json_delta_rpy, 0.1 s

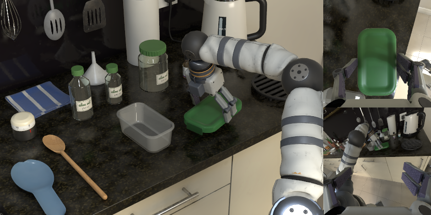R 270 -30 266, 27 87 -41, 85 -42 -33, 120. L 464 418 67, 30 -17 -94, -49 -87 0, 97. Camera -719 324 868, 81 16 -56, 18 -98 -2

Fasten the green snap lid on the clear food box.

{"left": {"position": {"x": -2.3, "y": 4.8, "z": 10.0}, "rotation": {"roll": 0.0, "pitch": 0.0, "yaw": 6.4}, "grip": 0.72}}
